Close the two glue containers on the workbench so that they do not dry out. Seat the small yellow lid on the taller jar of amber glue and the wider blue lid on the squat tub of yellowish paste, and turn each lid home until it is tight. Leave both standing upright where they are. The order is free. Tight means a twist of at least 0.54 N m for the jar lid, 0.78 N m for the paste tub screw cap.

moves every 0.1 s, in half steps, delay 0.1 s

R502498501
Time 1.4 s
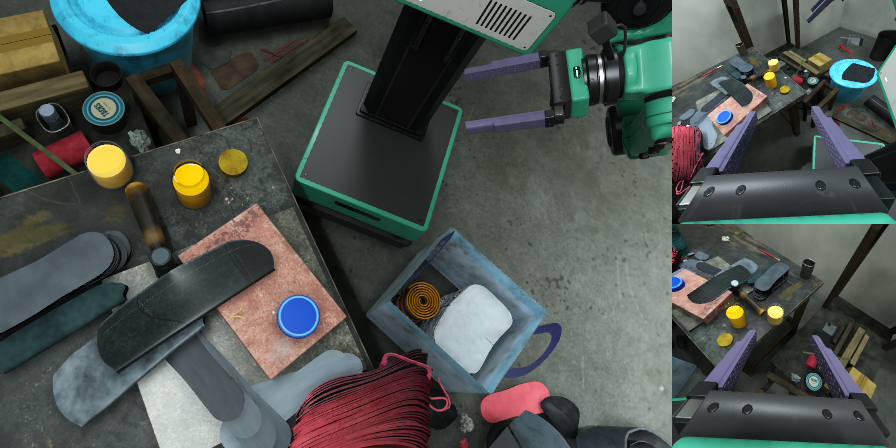C569 R452642384463563432411496545080e517654453 L568631340416554506511508599080e660655353

R502504494500496500500 L489506502501498498500
R504512484501490498500 L473518503503496497500
R506522472501480498500 L450536502505494493500
R509532460503472497500 L426548502508492490500
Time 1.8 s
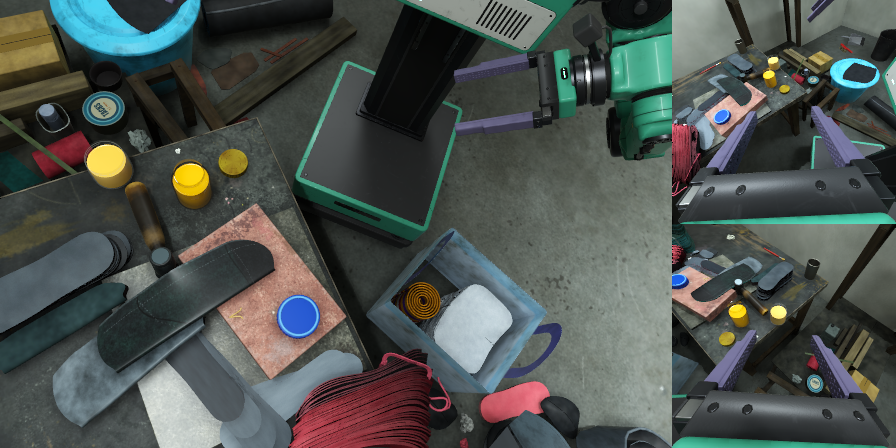C569 R453644381467564430409497540080e516654453 L564634340417555505509506599080e659655351

R511540449503464497500 L413556503509490488500e440508460
R513544443501460496500 L411560504509488488500e426516470
R515546444498458495500 L410560506509488488500e421518478
R515546444497458497500 L411560504509488488497e418516486
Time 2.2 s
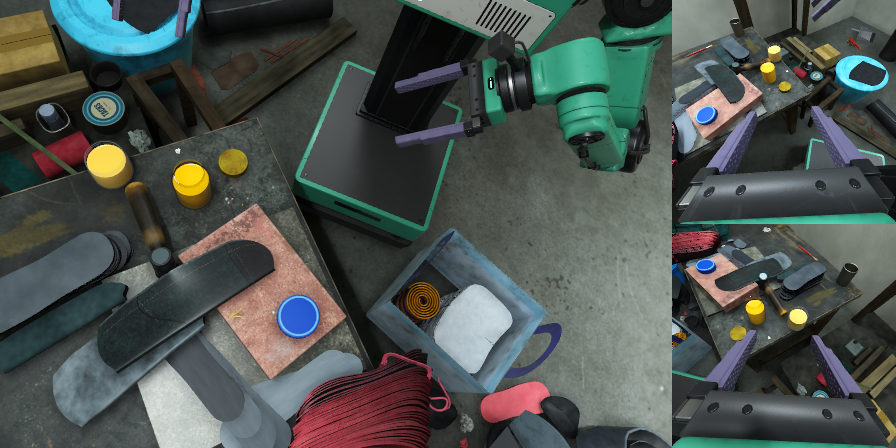C569 R455653370489565425401499514080e511654450 L545646341422562503502499600080e648656344

R515544444497458497500 L411560504509488488500
R515544444494460498500 L412560505509486488500
R515544444493460497500 L412558505509486488500
R515542444491460496500 L412558507508486490500
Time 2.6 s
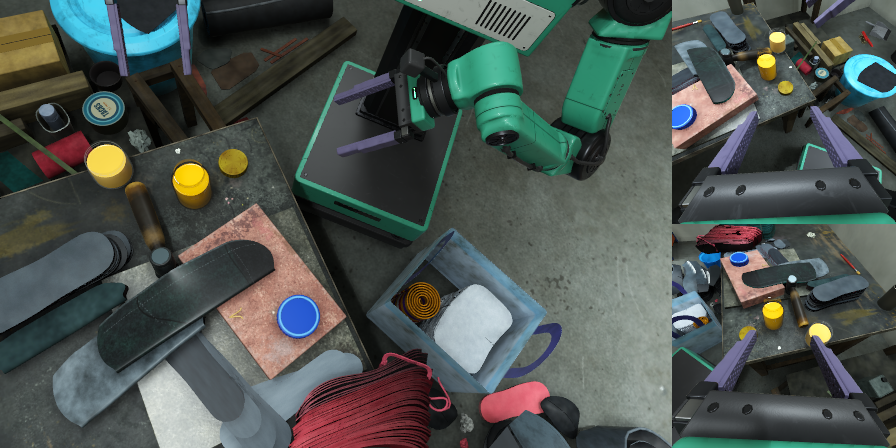C569 R458663357515563424402502483080e503654444 L525660342428569500493492599077e630659342

R514542446489460496500 L412558507506486490500
R514542446488460498500 L412560505506486490500e417498520
R514540447488462498500 L412558505506486490500e418494524
R513536454486466497500 L412556507506486490500e422478513
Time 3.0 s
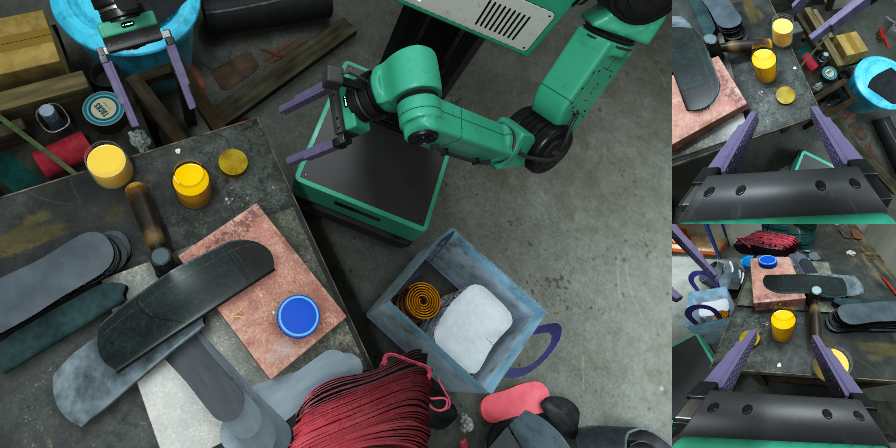C569 R460673345540556428412502453080e494653434 L506673343435576497482488598077e613659344

R510528463488474498500 L425548506505488493500e435466497
R508518473493482497500 L447536503504492495500e454468491
R506508485496492500500 L471518502503494499500e472478494
R504500495497498501500 L490504503
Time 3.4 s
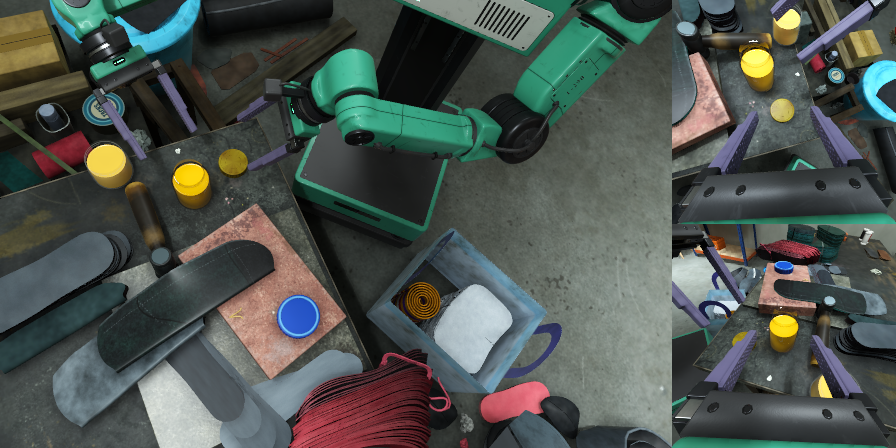C569 R462679338554550432422501438080e488651422 L491683344440580496474486595077e599653345

R504498501 L499498502
L502498501500500500500
hold
hold
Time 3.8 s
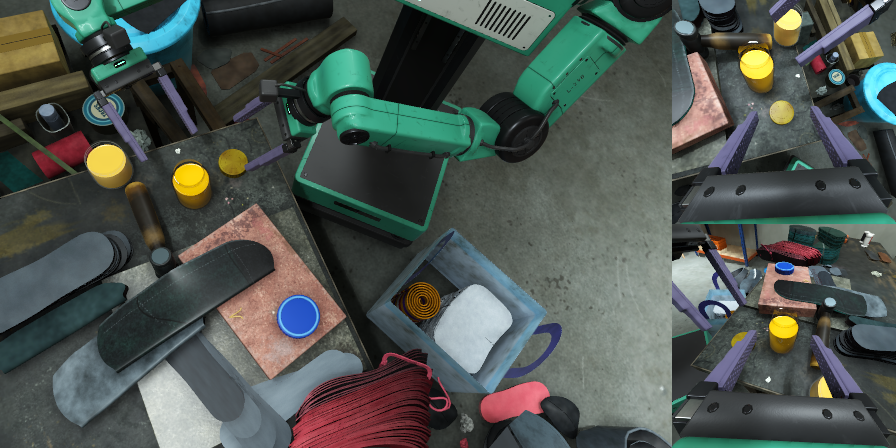C569 R462679337554550432422500438080e488651421 L491683344440580495473485595077e598652345

hold
hold
R504496501 L504496501
hold
R504496501
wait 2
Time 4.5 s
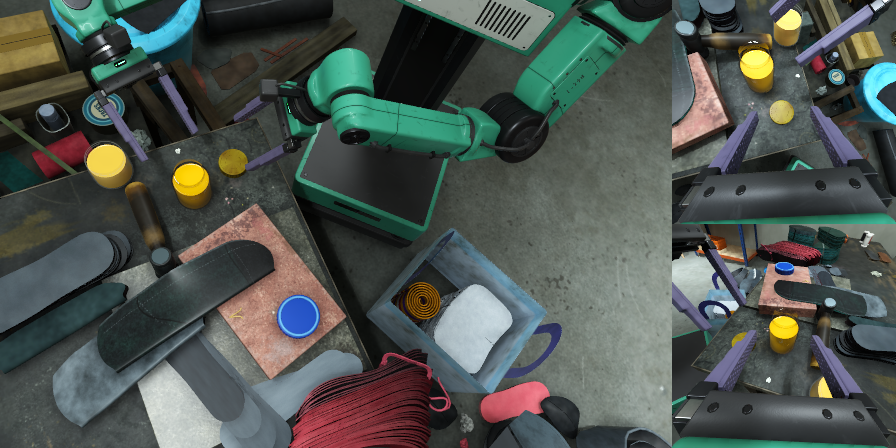C569 R462679337554550432422500438080e488652421 L491683344440580495473485595077e598652345

R510512491 L499516502494498500500e498494495
R521528478 L499538504486496497500e495490492
R527538469 L497554503481494493500e486484491
R527538468 L493560502481494493500e477478493
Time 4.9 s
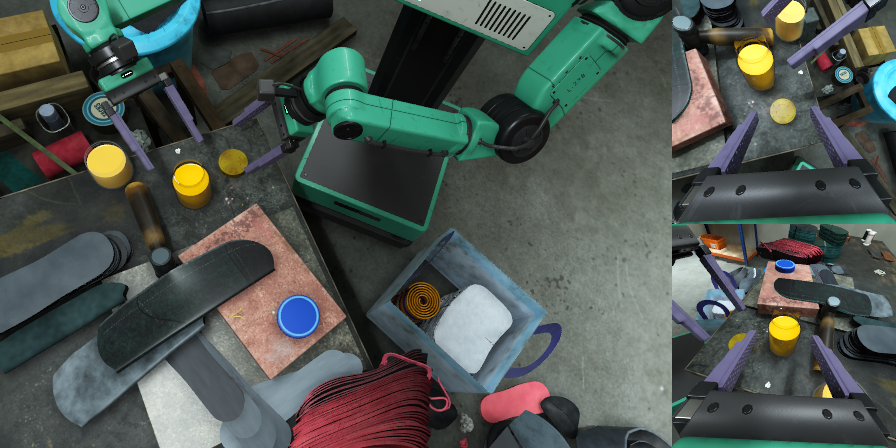C569 R465683334554550432422500438080e489653420 L490689344441580489471492595077e597651344

R529534468 L488552498489496496500e477478498
R528530470 L487540495e478480500
R526526471502500501500 L486530497e478482500
R522522476 L484524496e480484503
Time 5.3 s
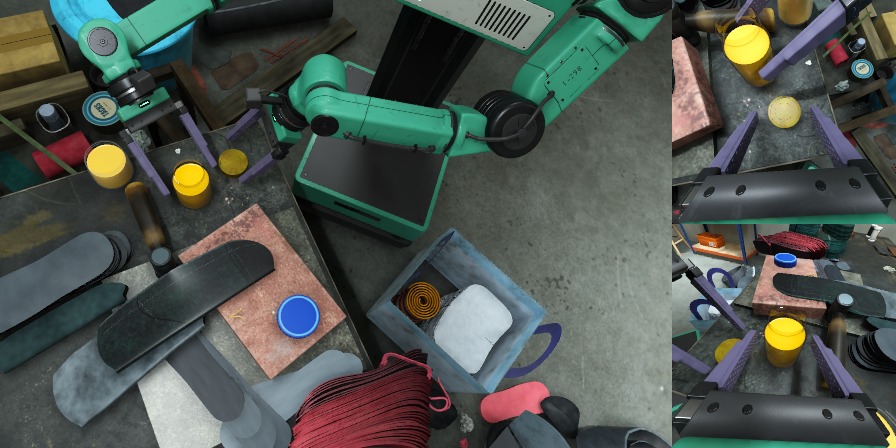C569 R471691327554550432422500438080e492656416 L487700344444581482468500595077e593646343

R513512488 L491512496e486490503
R505502498 L498502499
hold
R502498501500500500460 L504498501498500499460
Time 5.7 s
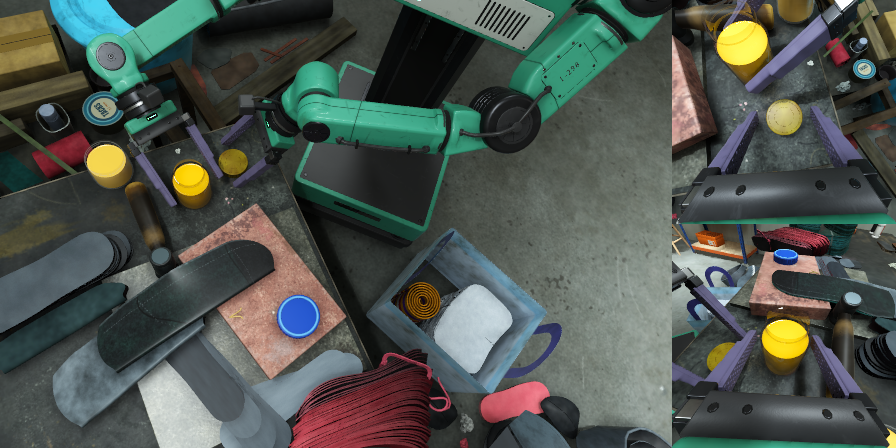C569 R473693325554550433422501438080e493657414 L485702343444581482468499595077e590644343

R502498501500500500460 L504498501498500499460
R502496501499500502460 L502498501500500500460
R502498501499500502490 L502498501500500500460
R502498501500500500490 L502498501499500502490
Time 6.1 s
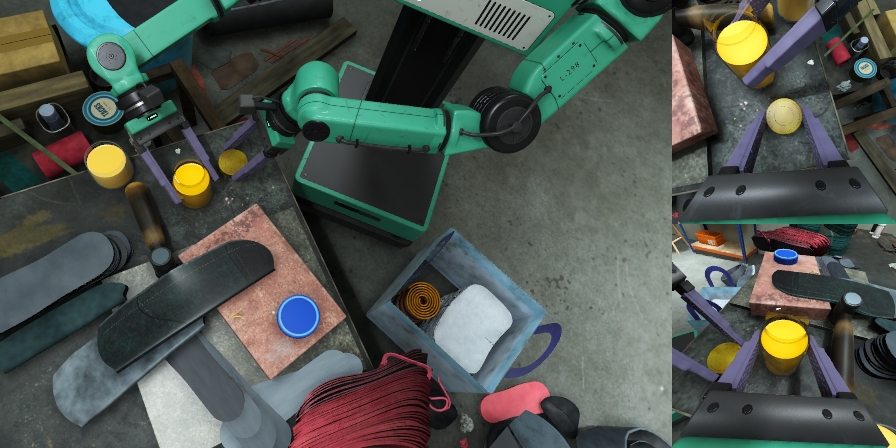C569 R473693324554550433422500438062e493657414 L485702343444581481468500595052e590644343

R502498501500500500490 L502498501499500502490
L502498501500500500490
hold
hold
hold
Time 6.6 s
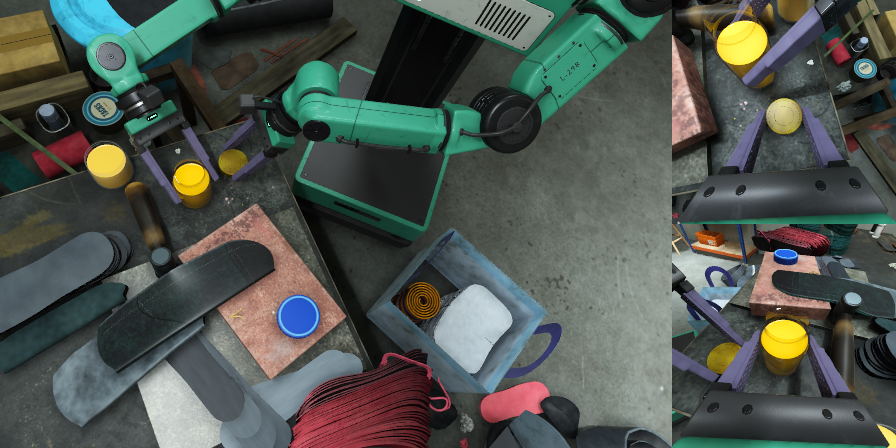C569 R473693324554550433422500438062e493657414 L485702343444581481468500595052e590644343

hold
L504478501
R502494501 L506456500
R504482501 L519432501
R511468504 L536418501
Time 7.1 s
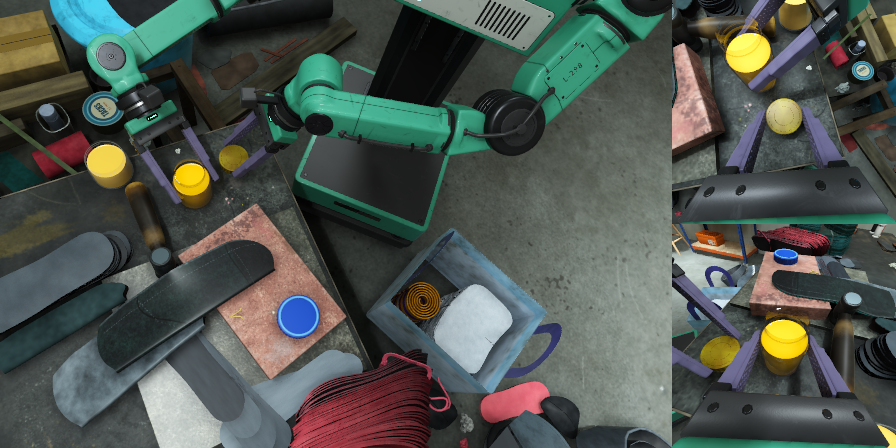C569 R473693324554551433422501438062e493657414 L486696343444581481468500595052e591643342

R536464514498496499500 L551412500
R562470524498492499500 L559414501
R577482529500490500500e531518537 L564416501
R583492529500488500500 L564416501
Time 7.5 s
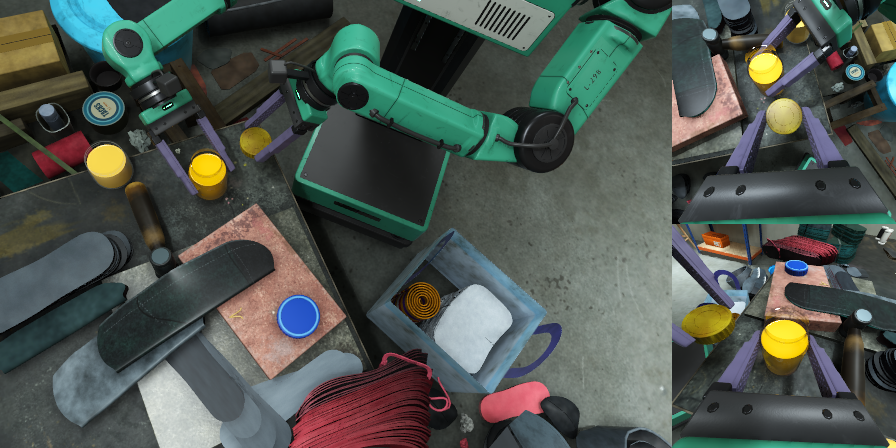C569 R482687328556551434424500435062e495658420 L497678343444580481469500595052e598640333

R587498531498488499500 L564418501
R589498532499488497500 L564420501
R587496531501488498500 L561428502
R587496531500488500500 L555444502
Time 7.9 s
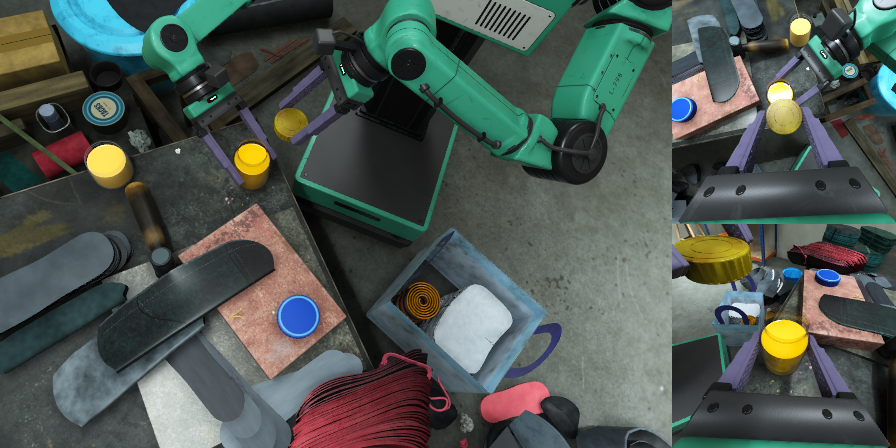C569 R500687334561551439429500429062e503661429 L510661343444580481469500595052e606635326

R584498532498488499500 L538484502
R577498529499488497500 L519524501
R559498520e526504516 L506546500
R540498513500494500500 L502548501
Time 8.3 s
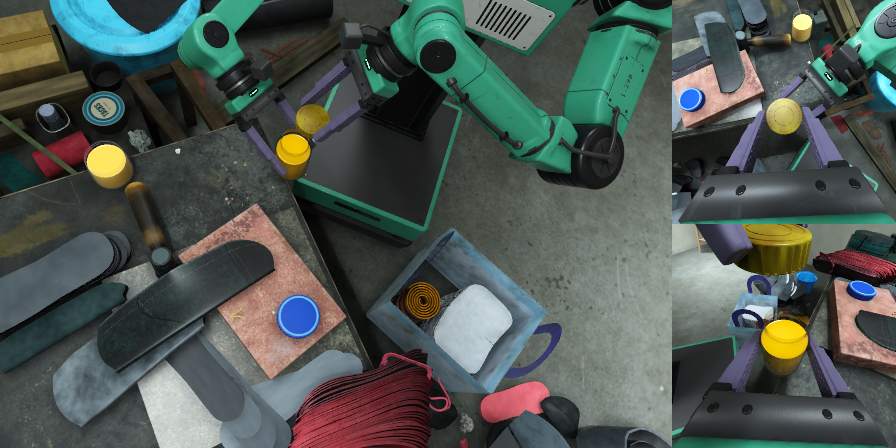C569 R517687340565551444435500424062e510662437 L517660343444581481469500595052e611634324

R522498509 L502544501
L504536501
L504520501
L502506501
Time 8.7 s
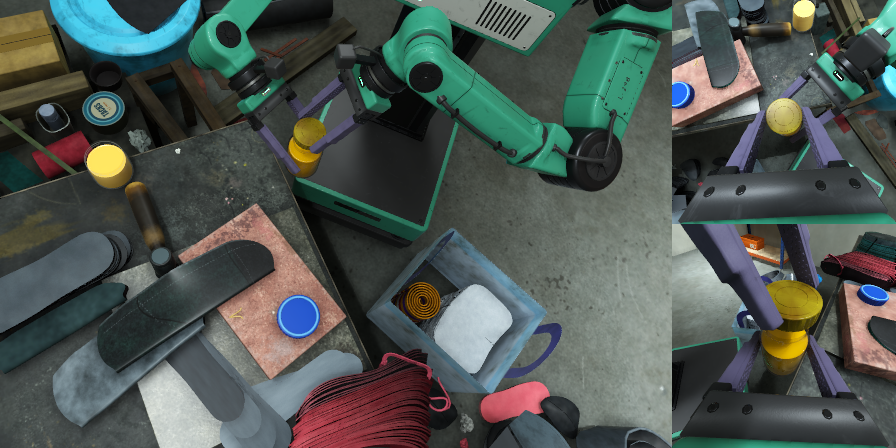C569 R520687341566551445436500423062e513662438 L517669343444581481468500595052e614638325

hold
hold
hold
hold
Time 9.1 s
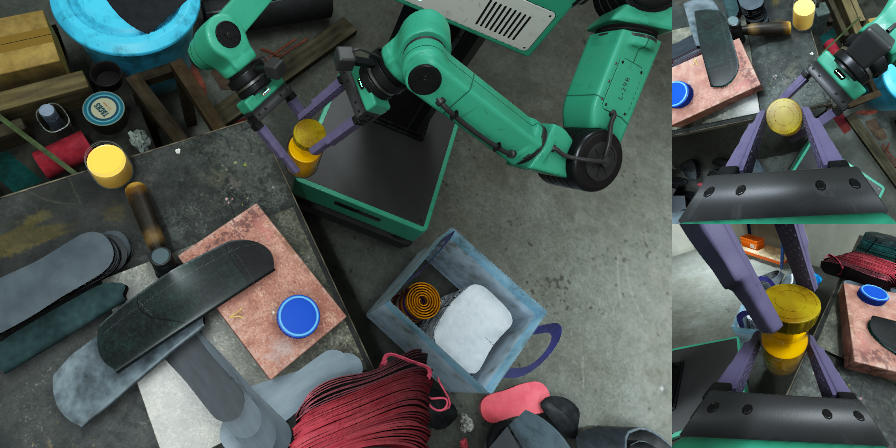C569 R520687341566551445436500423062e513662438 L517669343444581481469500595052e614638326

L501504503
L501510503
L504508501
L507504498
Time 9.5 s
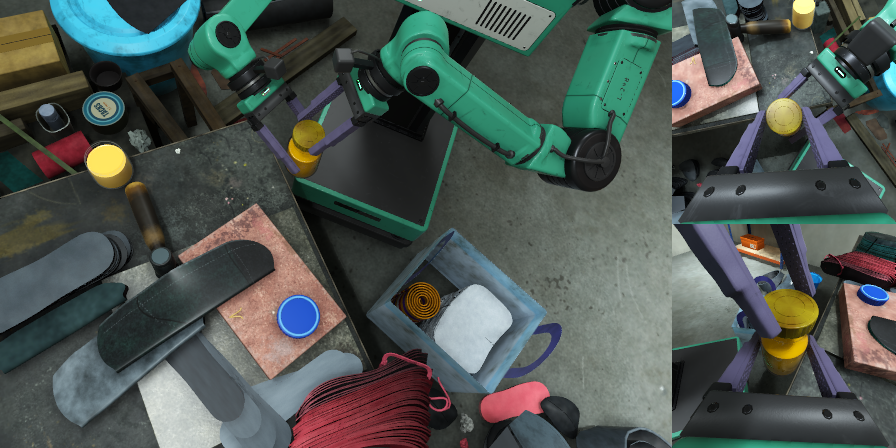C569 R520687341566551445436500423062e512662438 L517671343444581481469500595052e614639326

L506500502
L501498509
L497498507
L493500502
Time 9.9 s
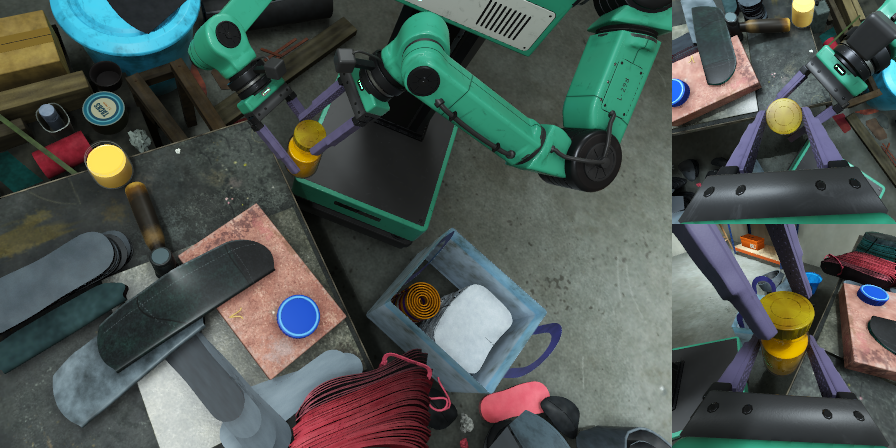C569 R520687341566551445436500423062e512662438 L517671344444581481469500595052e615639326

L495500496
L501498492
L508498495
L511500500
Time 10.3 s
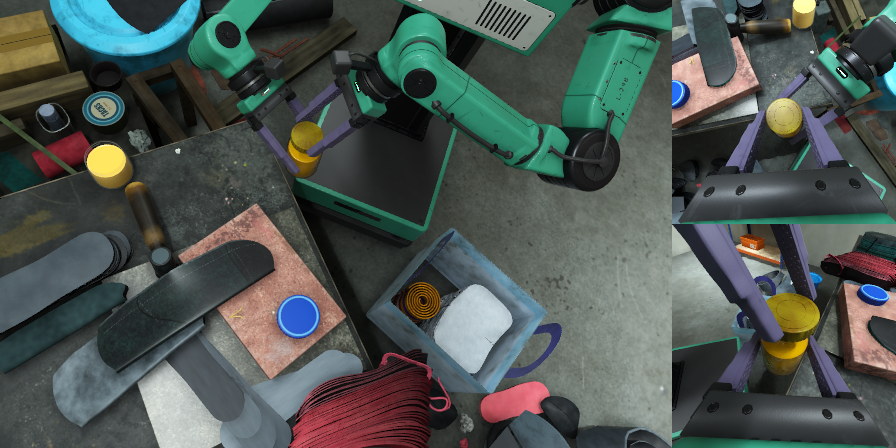C569 R520687341566551445436500423062e512662438 L516672343444581481468500595052e614639326

L508500507
L503500510
L497500507
L493500502
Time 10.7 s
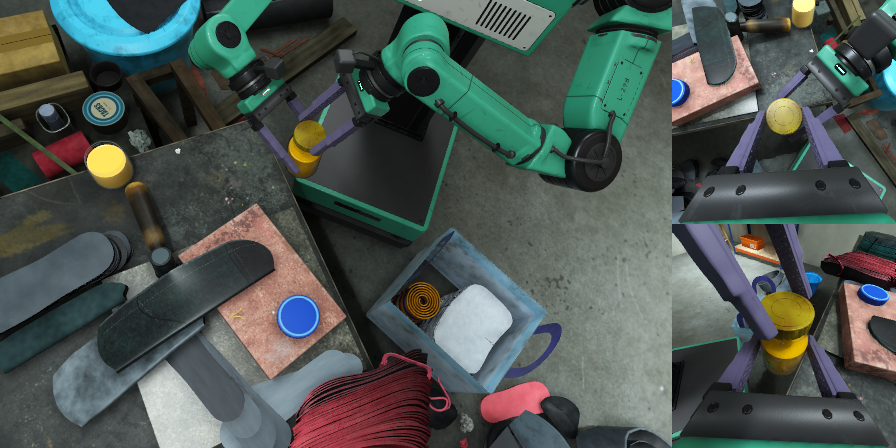C569 R520687341566551445436500423062e513662438 L517672344444581481469500595052e615639326

L497500497
L501500492
L507500494
L510502497
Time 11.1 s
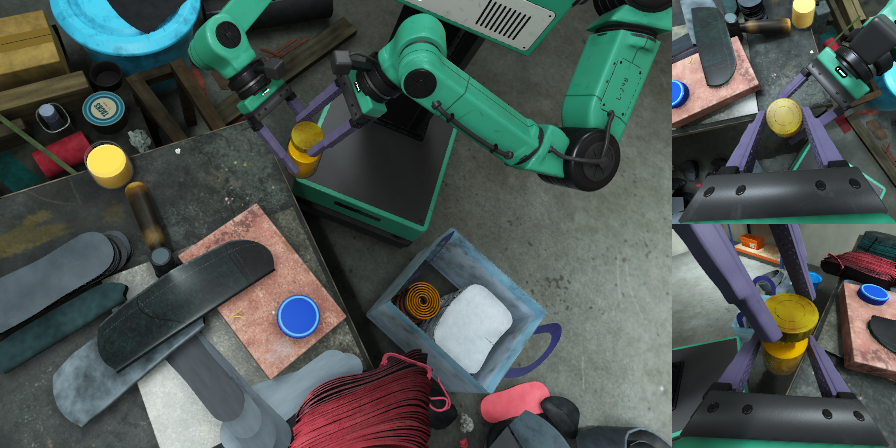C569 R520687341566551445436500423062e512662438 L516672343444581481469500595052e614639326

L507504503
L502506505
L500506506
L500506504
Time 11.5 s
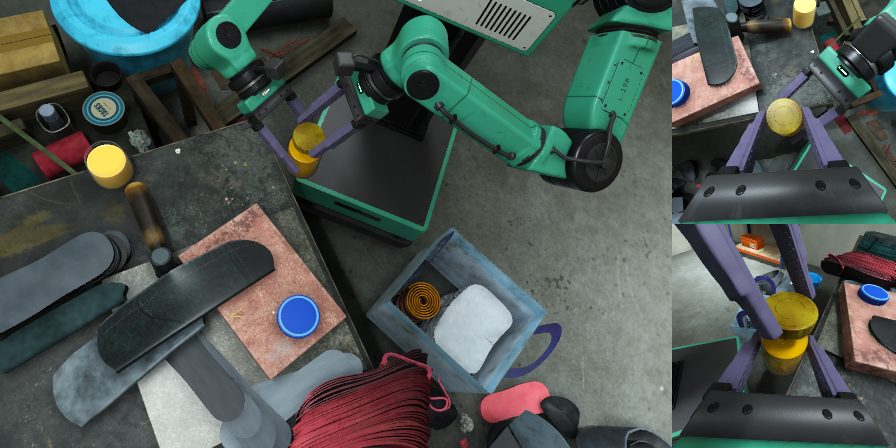C569 R520688341566551445436500423062e513662438 L517672343444581481468500595052e615639326

hold
hold
L503492503
L502482501500500500500
L500482500
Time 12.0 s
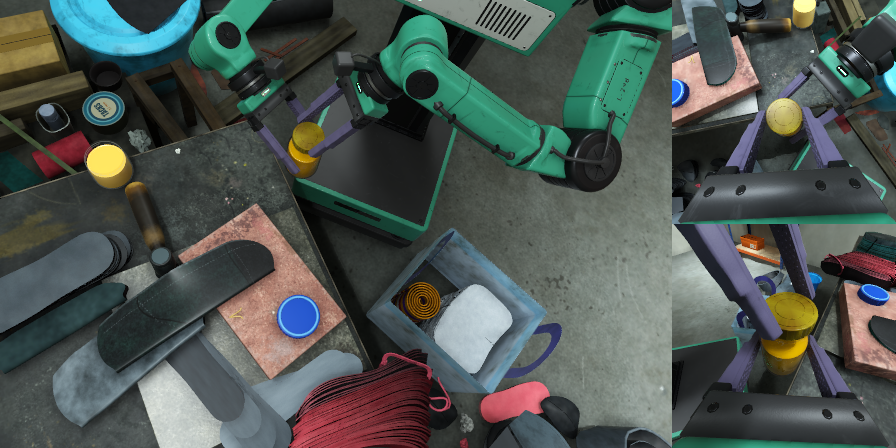C569 R520687341567550445436500423062e513662438 L517672343444581481468500595052e615639326

hold
hold
hold
L503502503
L503506503
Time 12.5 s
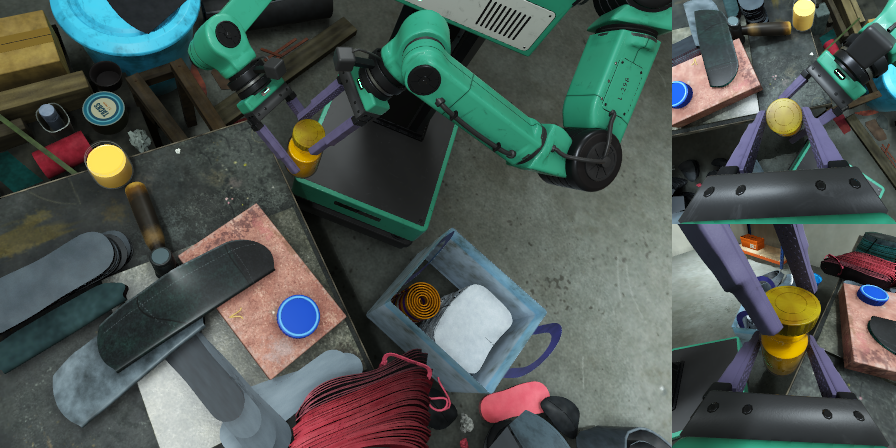C569 R520687341566551445436500423062e512662438 L517670343444581481468500595052e614638326

L506506500
L508504497
L506500502
L503498510
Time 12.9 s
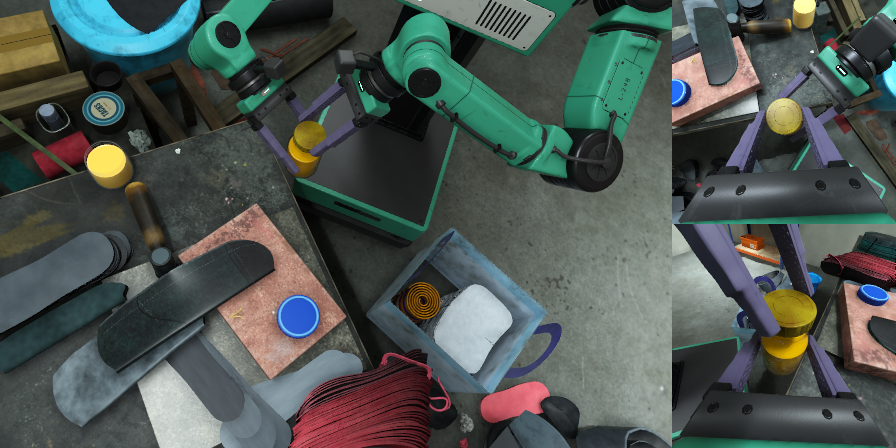C569 R520687341566551445436500423062e512662438 L517671343444581481468500595052e615639326

L498498510
L493500506
L492500499
L494498493
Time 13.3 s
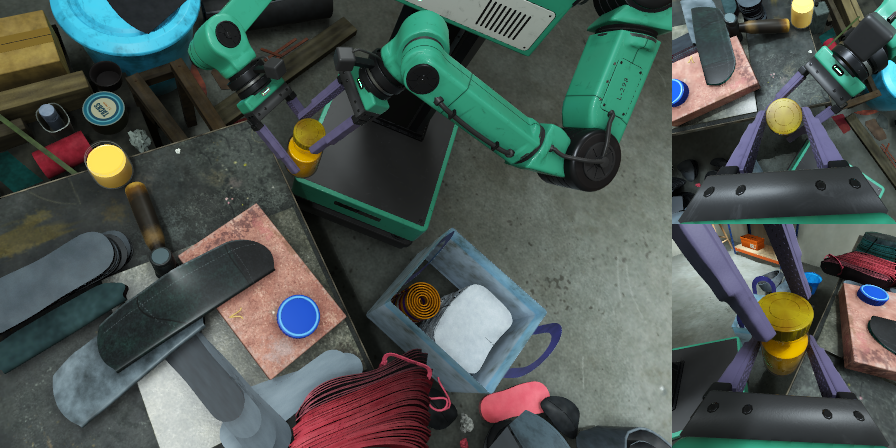C569 R520687341566551445436500423062e513662438 L517671344444581481468500595052e614639326

L501498492
L507498492
L512498496
L512500502
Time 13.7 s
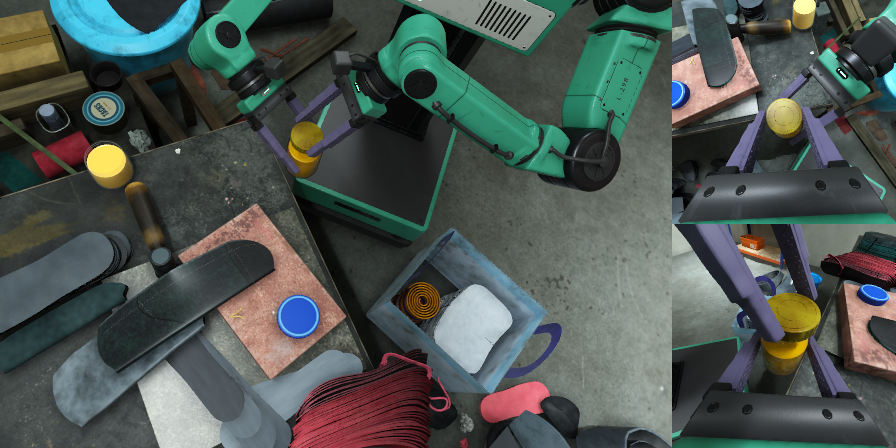C569 R520687341566551445436500423062e512662438 L516671343444581481468500595052e615639326

L508500507
L505500510
L498498510
L493498508
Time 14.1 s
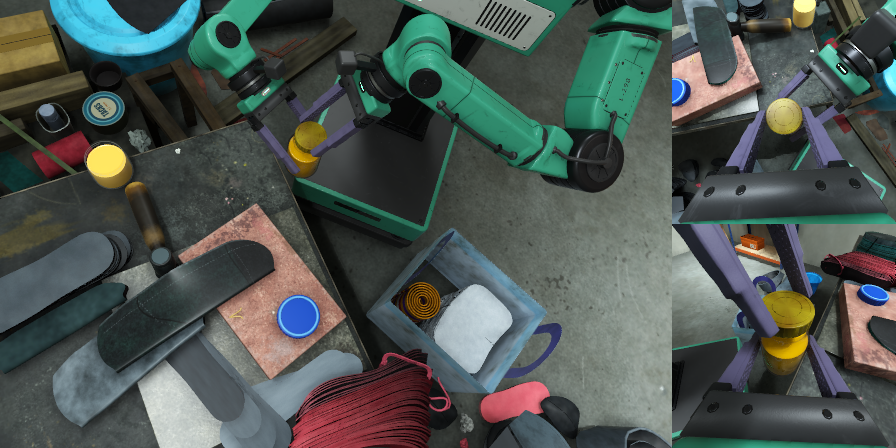C569 R520687341566551445436500423062e513662438 L518672343444581481468500595052e616639326

L491500501
L494500493
L501500492
L507500492
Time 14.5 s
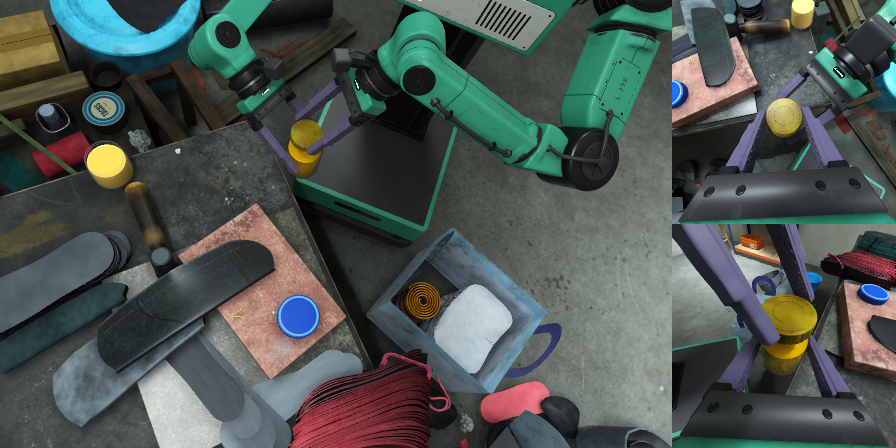C569 R520687341566551445436500423062e512662438 L516672344444581481468500595052e614639326

L510500495
L513500501
L510500508
L505500510
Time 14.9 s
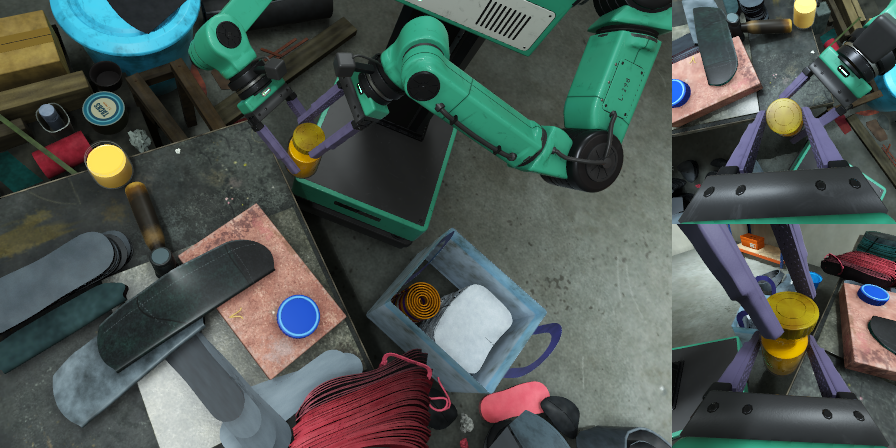C569 R520687341566551445436500423062e513662438 L517672343444580481468500595052e616639326

L498502510
L493502508
L492502503
L494502498
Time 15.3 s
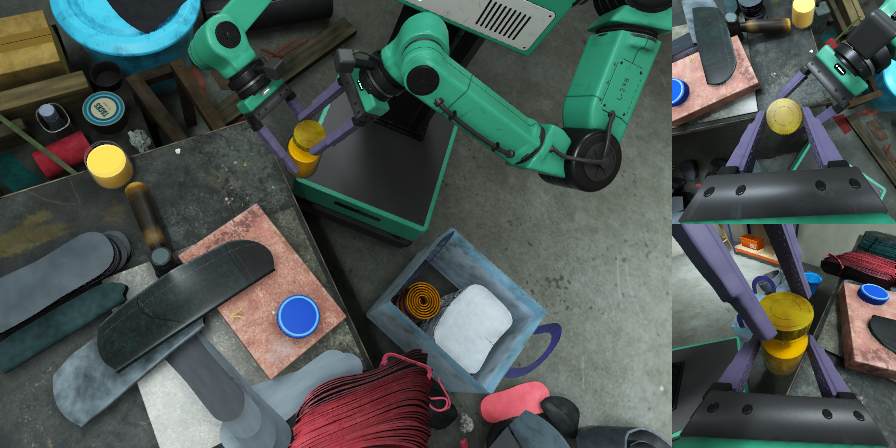C569 R520687341566551445436500423062e513662438 L517672344444581481468500595052e615639326

L500504496
L505506498
L507506498
hold
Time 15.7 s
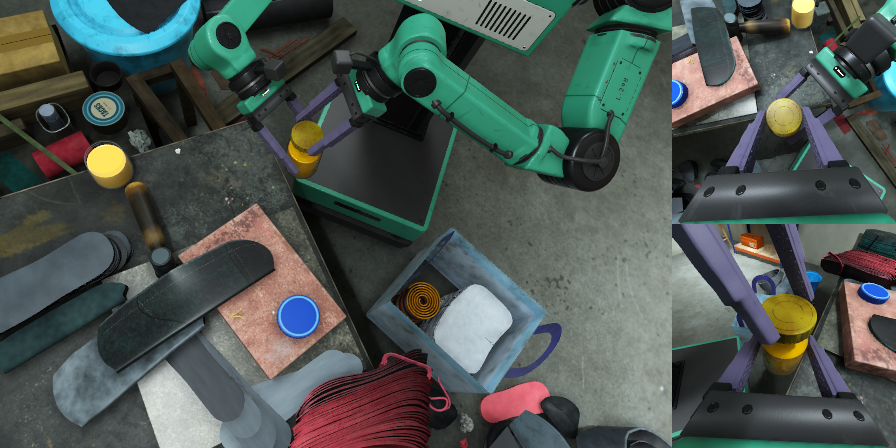C569 R520688341566551445436500423062e512662438 L516672344444581481469500595052e615639326

hold
hold
L503496499e499506504
L504490500
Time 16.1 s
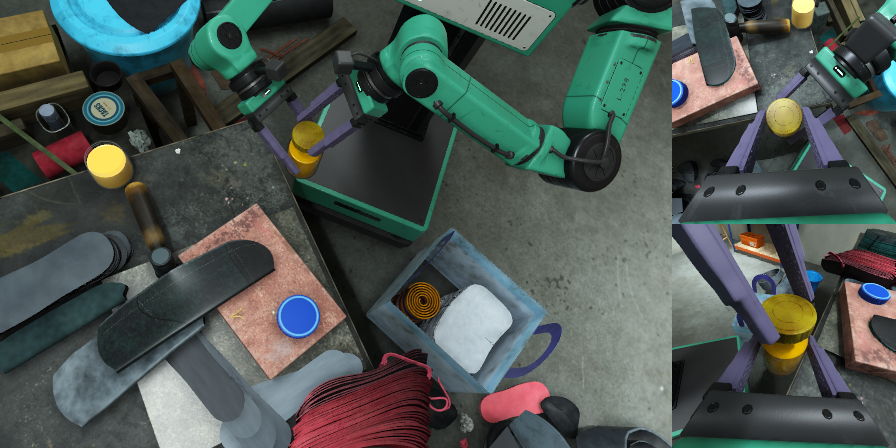C569 R520688341566552445436500423062e512662438 L517672344444580481469500595052e615639326

L502490501
hold
hold
hold
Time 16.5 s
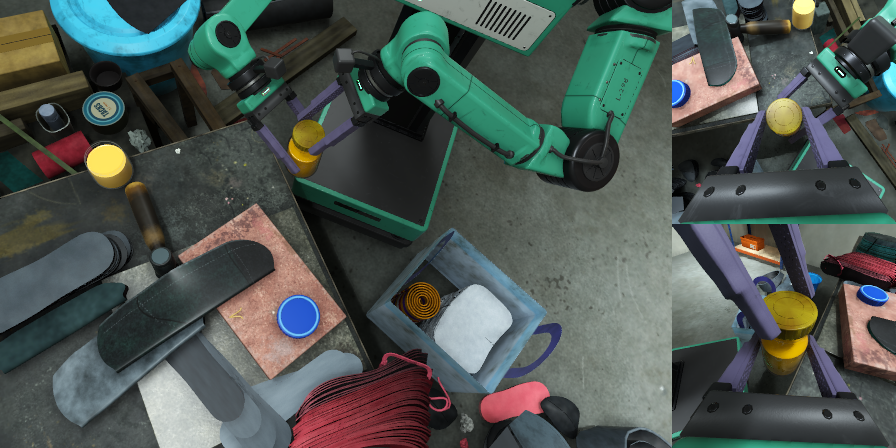C569 R520687341567550445436500423062e512662438 L517671343444581481468500595052e614640326

L504502501
L504504501
L502504501
hold
L504498501
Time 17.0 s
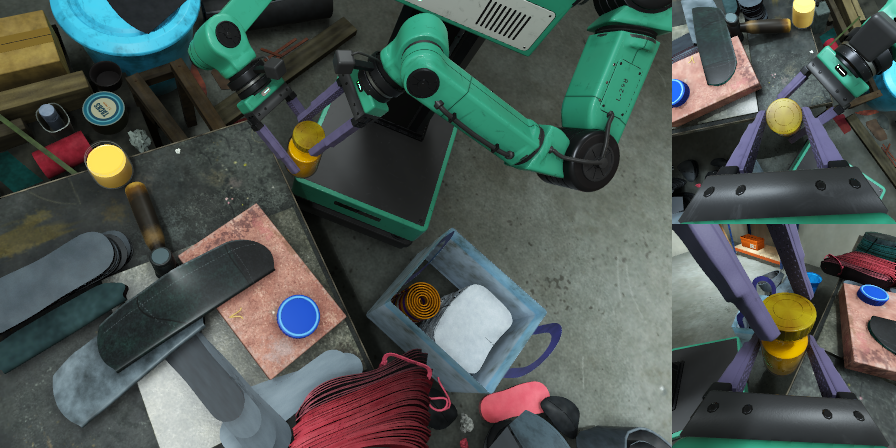C569 R520687341566551445436500423062e513662438 L517672343444581481468500595052e615640326

L503498503
L501498503
L499500502
hold
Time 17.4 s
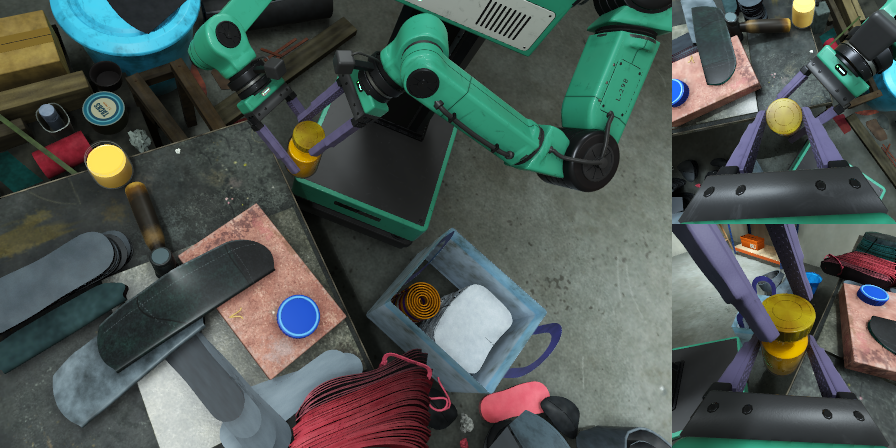C569 R520687341566551445436500423062e513662438 L517672344444581481468500595052e615640327

L501498498
L503502499
L504506501
hold
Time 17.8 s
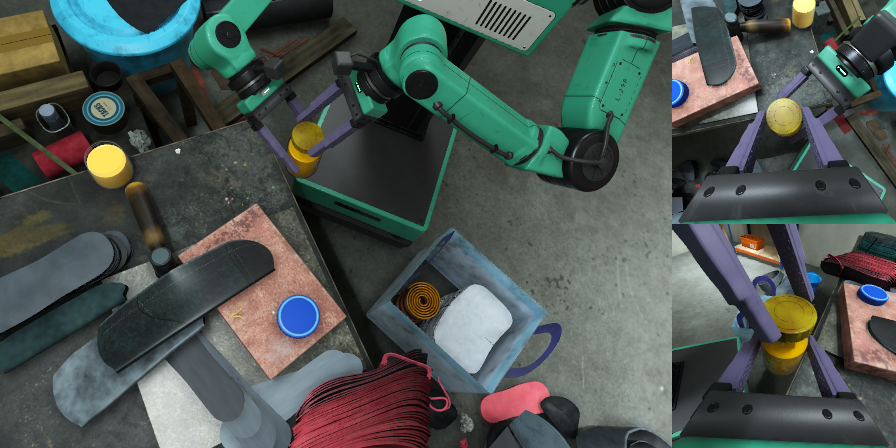C569 R520687341566551445436500423062e512662438 L517672343444581481468500595052e615640327

hold
hold
L502498501500500500517
L502496501502498501500
L501488503508490501500
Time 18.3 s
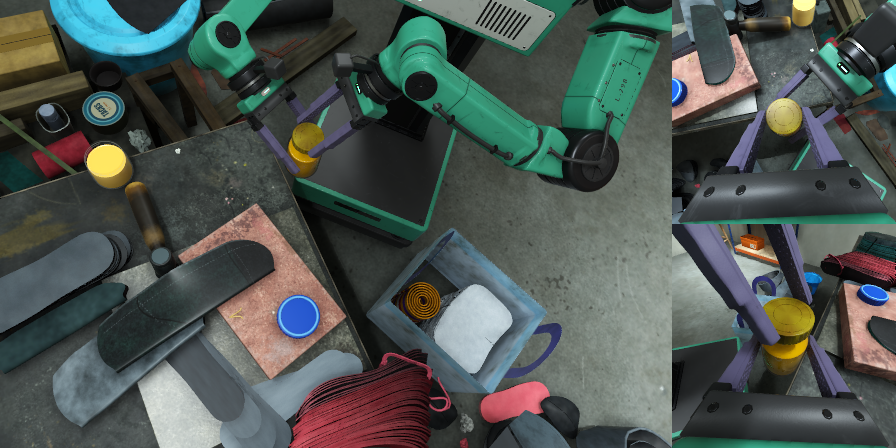C569 R520687341566551445436500423062e512662438 L517673343444581481468500595063e615640327

L501482503520476499500
L502488501536450496500
L502496501550428493500
L504500501552416492500
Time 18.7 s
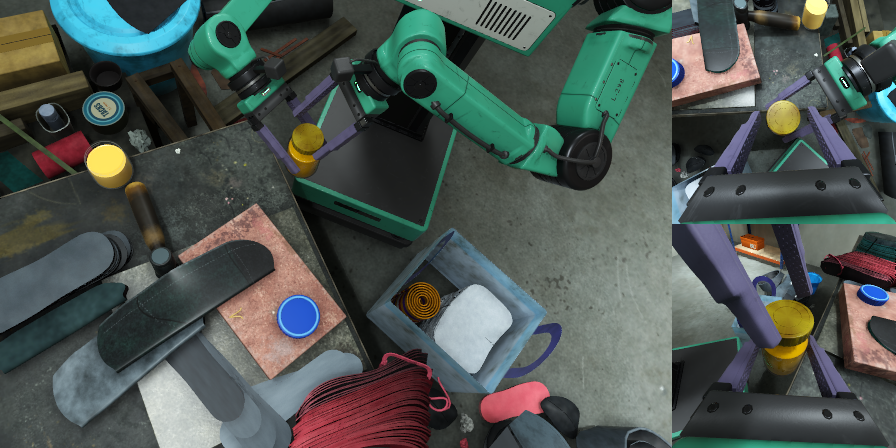C569 R520687341566551445436500423062e512662438 L517671343448584483450487586069e612641328

L504500501549412489500e454502519
L504500501545410487500e457482505
L504500501541408488500e461466496
L504502501535406486500e464460495
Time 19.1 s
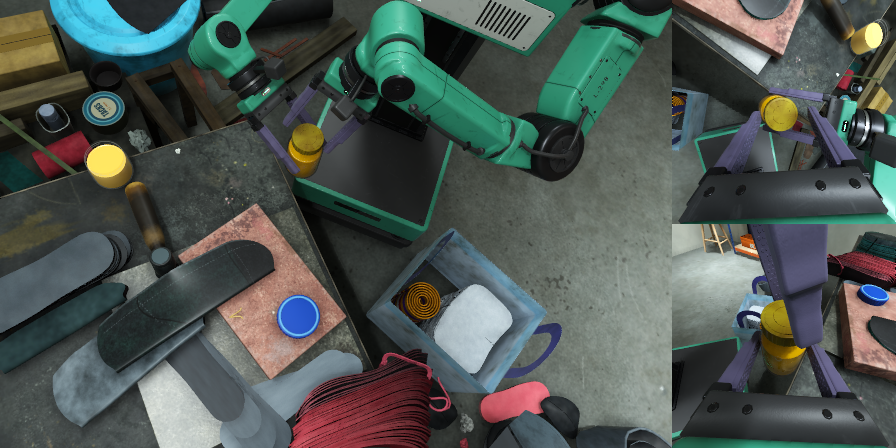C569 R520687341566551445436500423062e512662438 L517671343465593489409470529069e603642332

L504500501532404484500e465456495
L506500502528404483500e467456498
L506500502524404483500e468456501
L506500502520404482500e465464508
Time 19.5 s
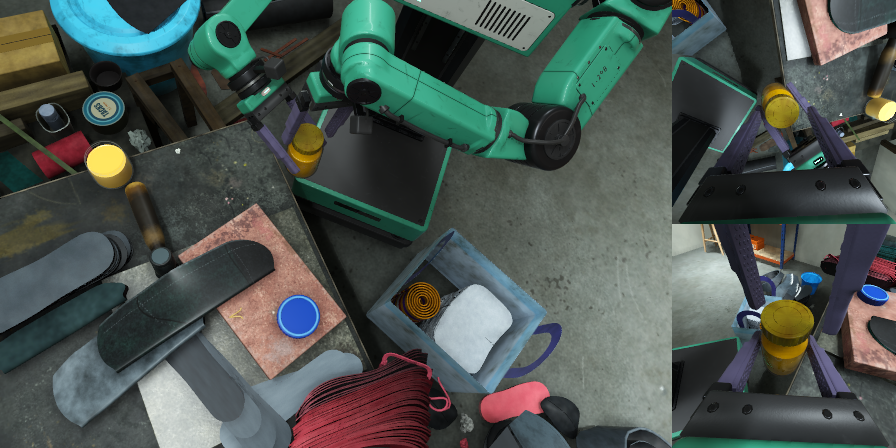C569 R520687341566551445436500423062e512662438 L517672344483598494412482456069e595633331

L504502501516410480500e468468511
L502510501509436486500
L502516501503466493460
L502512501501488498460
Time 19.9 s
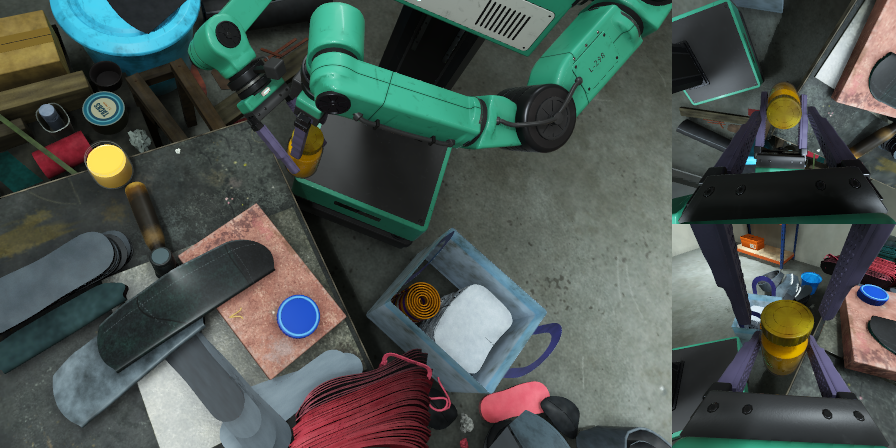C569 R520687341566551445436500423062e513662438 L518673344499600500453499412069e589626333

L502504501500498500460
L502498501499500502460
L502498501499500502490
L502498501500500500490
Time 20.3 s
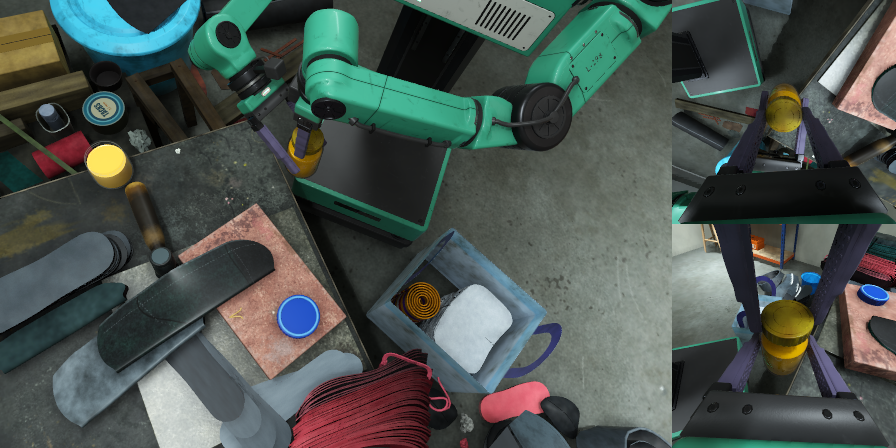C569 R520687341566551445436500423062e513662438 L518675344500600500458500409052e588627333

L502498501500500500490
hold
hold
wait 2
L502500501
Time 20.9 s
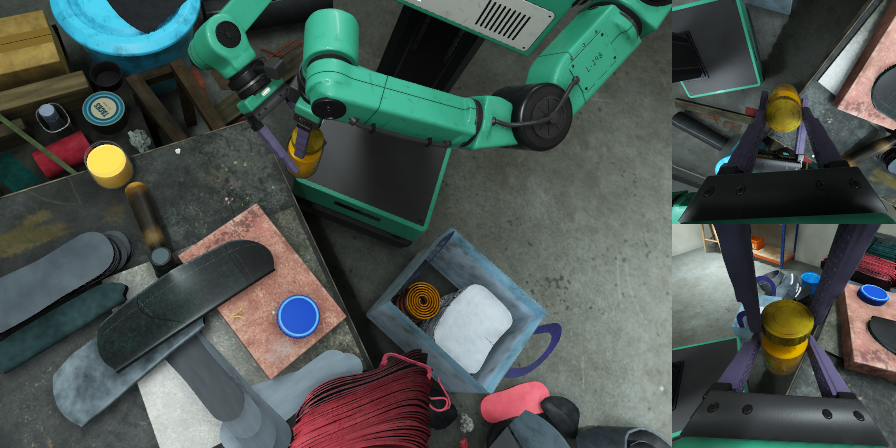C569 R520687341566551445436500423062e512662438 L518675344500600500458500409052e588627334

L502500501500508500500
L502500501500546500500
L501500503499586502500
L502500501499606502500
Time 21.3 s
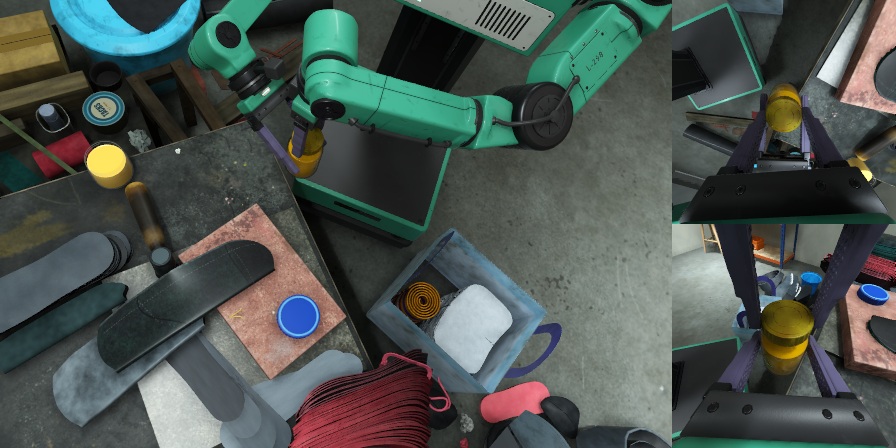C569 R520687341566551445436500423062e513662438 L517675344500600501439500421052e588626333

L502500501499610502500
L502500501500610500500
L501500503500610500500
L501500503499610502500
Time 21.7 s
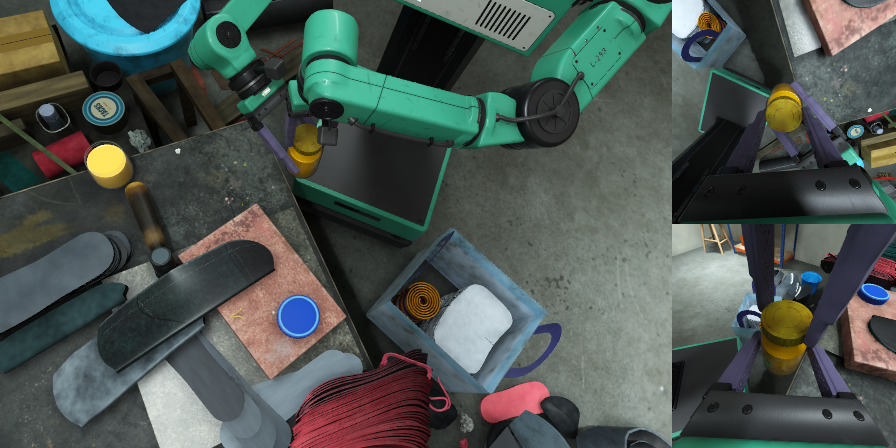C569 R520687341566551445436500423062e512662438 L517675344500600500400500490052e588624332

R502496501498500499500 L502500501499610502500
L502500501500610500500
L501500503500610500500
L501500503502610501500
